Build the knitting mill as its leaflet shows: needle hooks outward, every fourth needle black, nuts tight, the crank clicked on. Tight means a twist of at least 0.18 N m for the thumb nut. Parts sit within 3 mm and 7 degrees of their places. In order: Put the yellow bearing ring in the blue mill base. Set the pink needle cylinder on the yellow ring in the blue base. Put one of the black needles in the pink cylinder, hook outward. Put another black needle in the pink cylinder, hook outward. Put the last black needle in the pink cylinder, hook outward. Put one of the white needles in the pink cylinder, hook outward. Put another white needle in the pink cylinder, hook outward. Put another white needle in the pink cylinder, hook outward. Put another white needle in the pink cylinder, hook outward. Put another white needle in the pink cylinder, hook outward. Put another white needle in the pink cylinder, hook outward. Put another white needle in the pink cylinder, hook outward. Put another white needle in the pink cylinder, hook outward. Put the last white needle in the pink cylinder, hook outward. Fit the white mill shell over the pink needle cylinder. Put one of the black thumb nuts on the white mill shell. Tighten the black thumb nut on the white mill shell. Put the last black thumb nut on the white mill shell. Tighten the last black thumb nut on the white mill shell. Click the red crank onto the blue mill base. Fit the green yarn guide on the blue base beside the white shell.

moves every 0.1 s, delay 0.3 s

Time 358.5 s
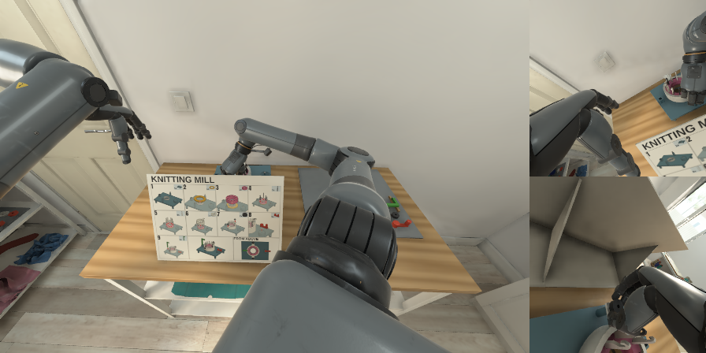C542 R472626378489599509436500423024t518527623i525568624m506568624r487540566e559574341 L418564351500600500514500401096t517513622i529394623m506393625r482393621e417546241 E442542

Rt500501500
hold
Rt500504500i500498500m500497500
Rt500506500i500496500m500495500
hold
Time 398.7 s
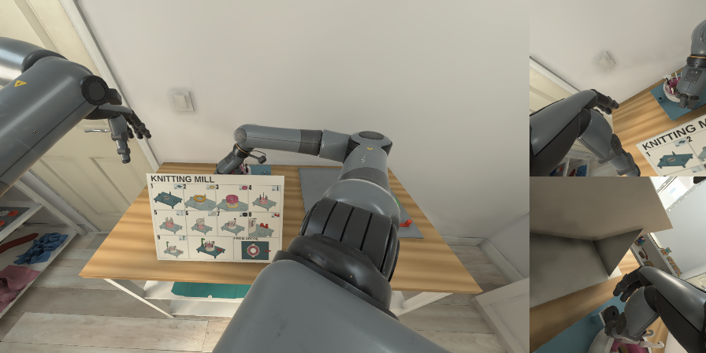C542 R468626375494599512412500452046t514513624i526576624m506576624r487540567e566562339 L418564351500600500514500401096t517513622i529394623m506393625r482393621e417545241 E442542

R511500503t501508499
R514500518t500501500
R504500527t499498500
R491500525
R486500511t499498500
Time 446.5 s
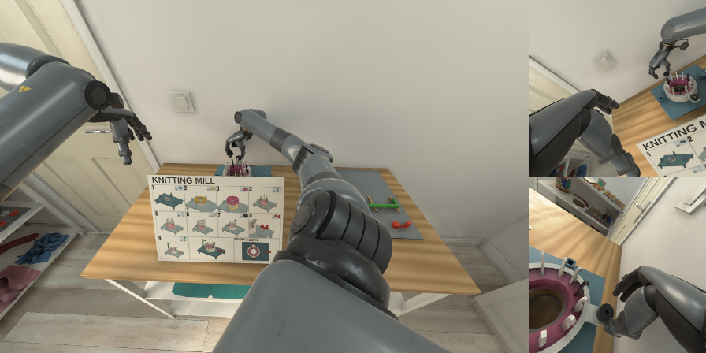C542 R467628427500600500404500529044t513516624i526576625m506576625r487540567e539577347 L418565351500600500514500401096t517513622i529394623m506393625r482393621e417546241 E442542

R503500520t502501500
R496500524t499500500
R490501510t499500500
R491500493
R497498482
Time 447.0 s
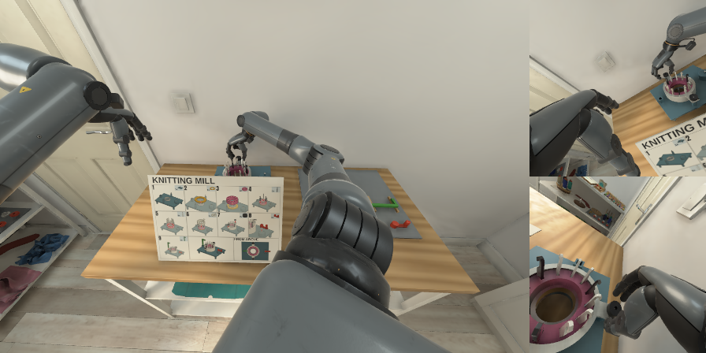C542 R469628428500600500404500529042t518518624i526576625m506576625r487540567e537576348 L418565351500600500514500401096t517513622i529394623m506393625r482393621e417546241 E442542

R503498479
R507498484t505504500
R508499498t504504500
R503500520t501501500
R496501525
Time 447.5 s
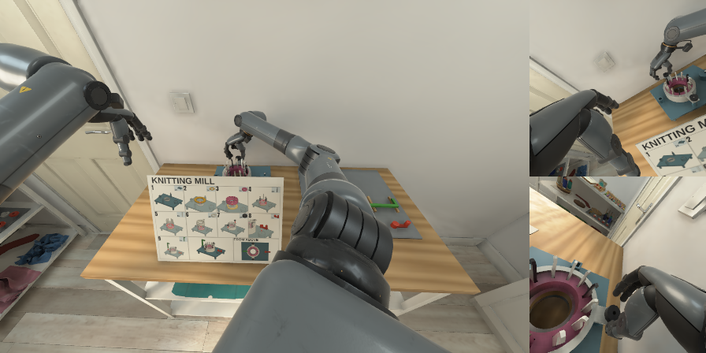C542 R468628423500600500404500529043t516517624i526576625m506576625r487540567e544577347 L418565351500600500514500401096t517513622i529394623m506393625r482393621e417546241 E442542

R490501510
R491500493t499499500
R497498482
R503499479t502502500
R508499484t505504500
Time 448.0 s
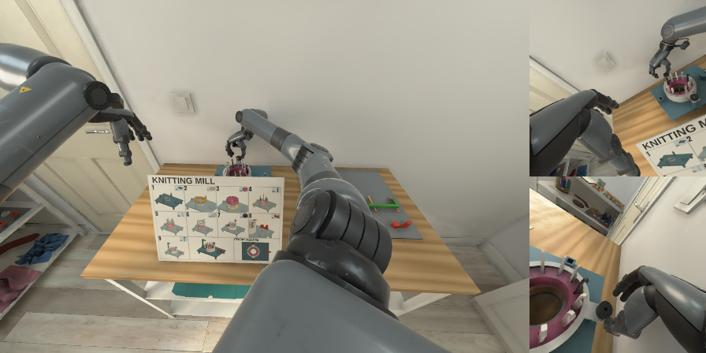C542 R467628429500600500404500529043t516516624i526576625m506576625r487540567e537576347 L418566351500600500514500401096t517513622i529394623m506393625r482393621e418546240 E442542

R508499499t504504500
R503500520t501501500
R498501526
R498501515
hold
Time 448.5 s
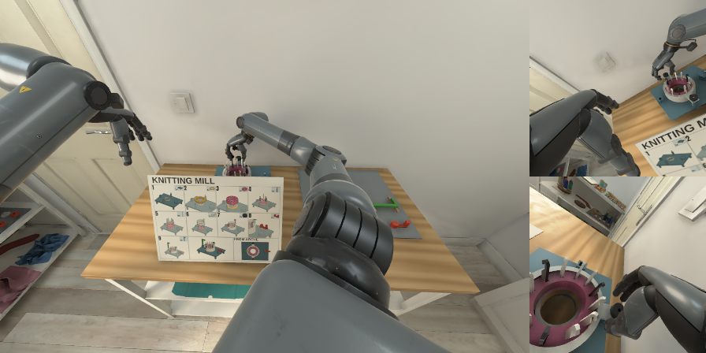C542 R469627425500600501404500529042t518518624i526576625m506576625r487540567e540577348 L418565351500600500514500401096t517513622i529394623m506393625r482393621e417547241 E442542

R501498499
hold
hold
hold
hold
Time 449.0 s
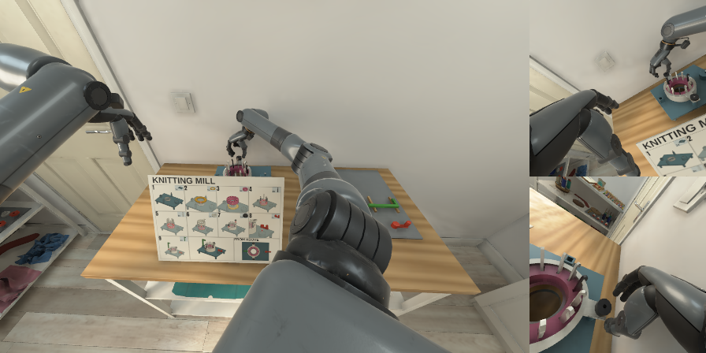C542 R469628431500600500404500529042t517518624i526576625m506576625r487540567e535576349 L418565351500600500514500401096t517513622i529394623m506393625r482393621e417546241 E442542

hold
hold
hold
R497500499502495499500
R494500499505490499500
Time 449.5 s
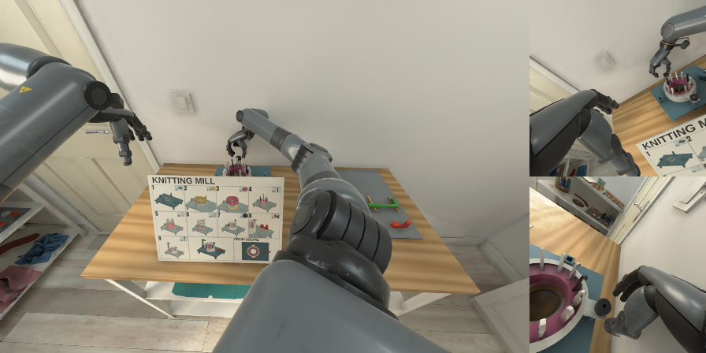C542 R469628431500600500404500529042t517518624i526576625m506576625r487540567e535576348 L418565351500600500514500401096t517513622i529394623m506393625r482393621e417546241 E442542

R492499498506488499500
R492498498506488499500
R493498498506488499500
R493499498506489499500
R494500493504493500500
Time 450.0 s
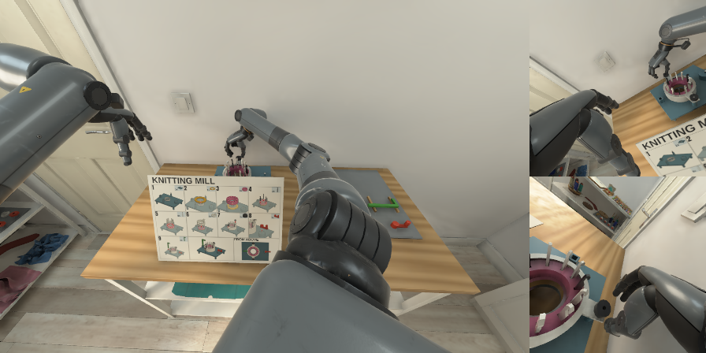C542 R466628430501600507401500515042t517518624i526576625m506576625r487540567e533576349 L418565351500600500514500401096t517513622i529394623m506393625r482393621e417546241 E442542

R497500488
R504499487
R508499486e522498498
R506499484t506502500
R502499482
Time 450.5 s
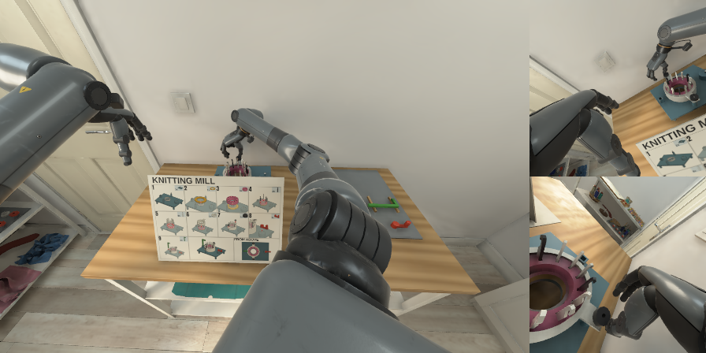C542 R464627427500599515400500502043t513517623i526576625m506576625r487540567e537577347 L418566351500600500514500401096t517513622i529394623m506393625r482393621e417546241 E442542

R504499485t507505500
R507499493 L498500499
R508500509t501503500
R505500522t498500500 L501500501
R493501524 L501500501
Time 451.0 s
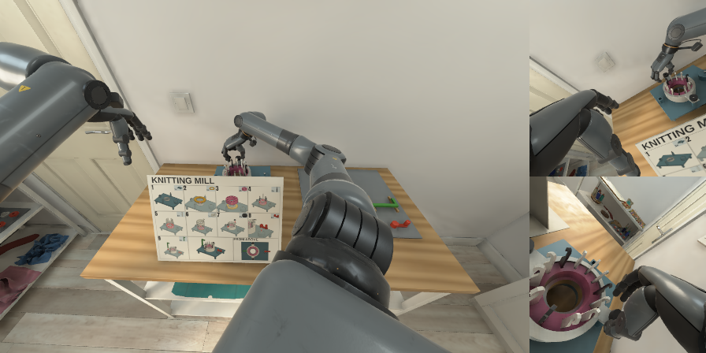C542 R468627421500599514400500502042t519517624i526576625m506576625r487540567e546576346 L418565351500600500514500401096t517513622i529394623m506393625r482393621e417546241 E442542

R481501517t498499500
R483499503
R493498491
R504499487
R509499486
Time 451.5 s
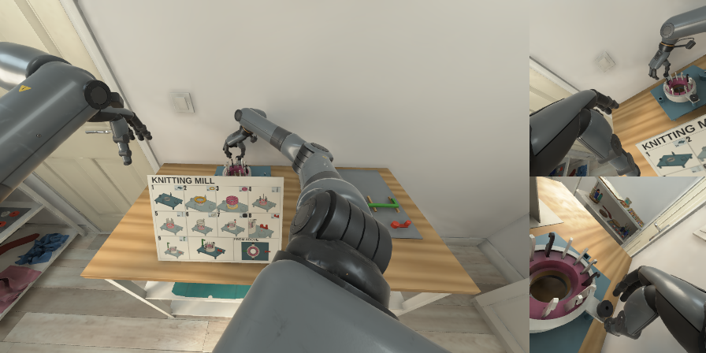C542 R465627429500599514400499502041t517518624i526576625m506576625r487540567e533576348 L418565351500600500514500401096t517513622i529394623m506393625r482393621e417546241 E442542

R506499484t506501500
R501499482t507502500
R503499485t507504500
R508499493t505506500
R509500508t501504500 L499500500
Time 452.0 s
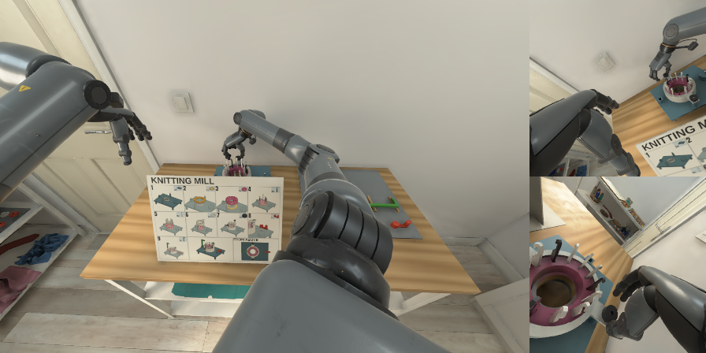C542 R466627423500599514400500502046t514514624i526576625m506576625r487540567e542577346 L418565351500600500514500401096t517513622i529394623m506393625r482393621e417546241 E442542

R505500522t498500500
R492500524
R481500517t498499500 L499501500
R483500502
R493499490
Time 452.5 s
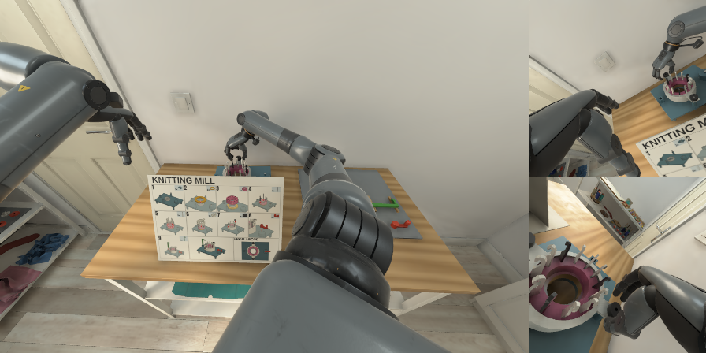C542 R469627427500599514400499503041t518518624i526576625m506576625r487540567e537576348 L417565351500600500514500401096t517513622i529394623m506393625r482393621e417546241 E442542

R505499487
R509499487
R505499484t506501500
R501499482t507502500e520498496
R504499485t507504500e519496497
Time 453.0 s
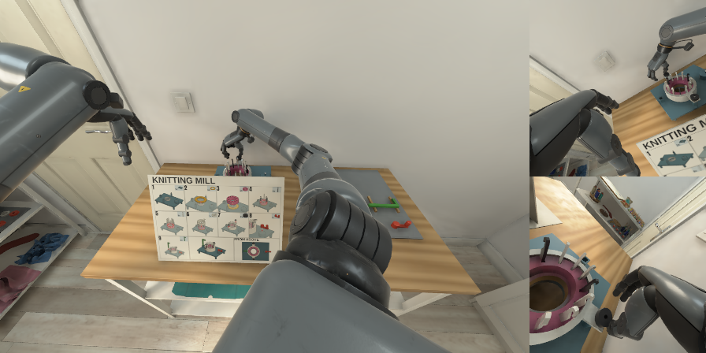C542 R465627426500599514400500502043t512516623i526576625m506576625r487540567e539577347 L418565351500600500514500401096t517513622i529394623m506393625r482393621e417546240 E442542

R509499492t506506500
R508500508t502504500
R504500522t498500500
R492500524
R481500517
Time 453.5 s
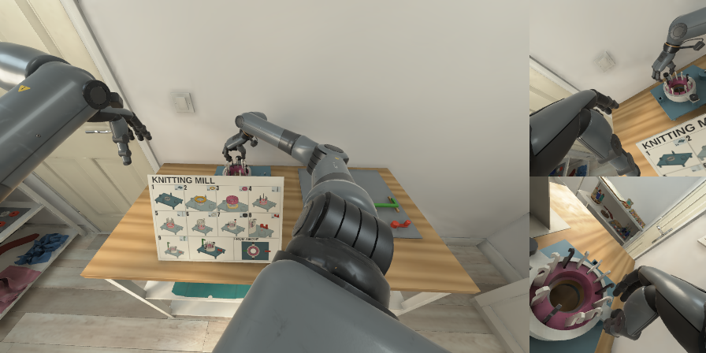C542 R469627423500599514400500503041t520518623i526576625m506576625r487540567e545576347 L418565351500600500514500401096t517513622i529394623m506393625r482393621e417546241 E442542

R483499502
R493499490
R504499487
R509500486
R506499484
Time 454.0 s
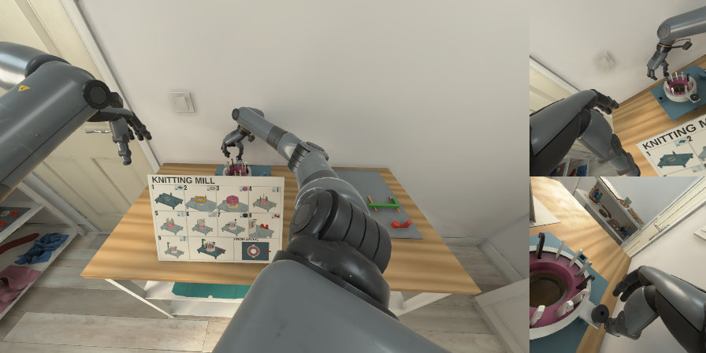C542 R464627428500599514400500502043t514517623i526576625m506576625r487540567e535576348 L418565351500600500514500401096t517513622i529394623m506393625r482393621e418546241 E442542

R501498482t507503501
R504499485
R509499493t505506500
R508500508t502504500
R504500522t499501500
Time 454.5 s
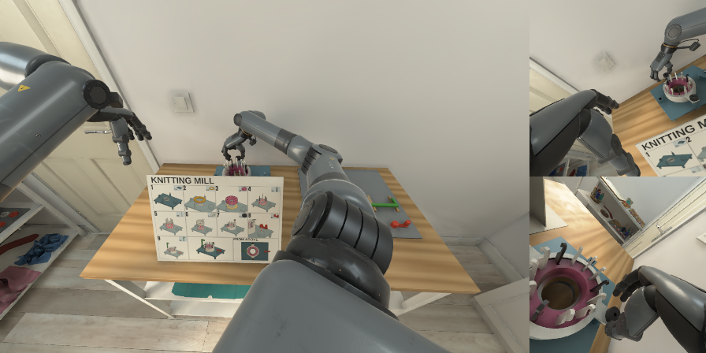C542 R467627422500599514400500502046t516514624i526576625m506576625r487540567e545576346 L418565351500600500514500401096t517513622i529394623m506393625r482393621e417546241 E442542

R492501523t498499500
R481501516t498499500
R483499503
R493498491
R504499487
